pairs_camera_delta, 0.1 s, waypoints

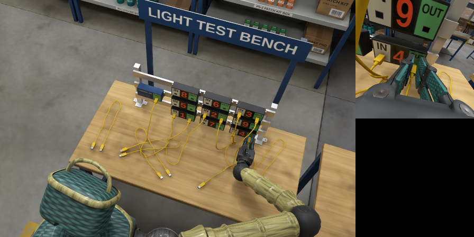R 378 120 1907, 30 -61 74, 94 30 -13, 15. Base. Camera 2591, 3 -54 -84

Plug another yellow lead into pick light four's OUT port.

position x=+1 y=-4 z=+3 rotation rx=+0.4 ry=+0.0 rz=+0.0 grip=-9 | base forward=+0 left=+0 turn_left=+0.0
